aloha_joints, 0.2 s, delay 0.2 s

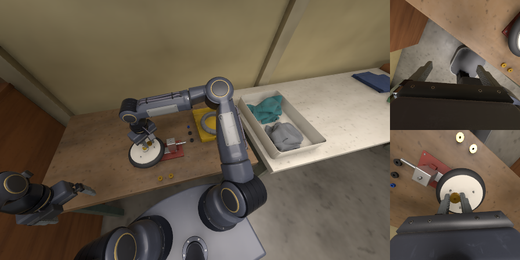R joints -2 61 59 89 -62 84 -133, 429 56 956, 0 0 -100, -50 87 0, 25. L joints 0 -15 -17 129 -27 61 16, 252 338 991, 0 0 -100, 36 -93 0, 110. Torso joints 504. Base. Camera 40 -27 1509, 55 -23 -80, -38 -92 0
[-0.001, -0.253, -0.303, 2.245, -0.467, 1.073, 0.278, 1.00, -0.043, 1.062, 1.036, 1.549, -1.078, 1.463, -2.322, 0.22, 0.504, 0.000, 0.000, 0.000]

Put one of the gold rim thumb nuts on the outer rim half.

[-0.001, -0.254, -0.303, 2.245, -0.468, 1.073, 0.278, 1.00, -0.003, 1.115, 1.029, 1.524, -1.134, 1.453, -2.624, 0.00, 0.504, 0.000, 0.000, 0.000]
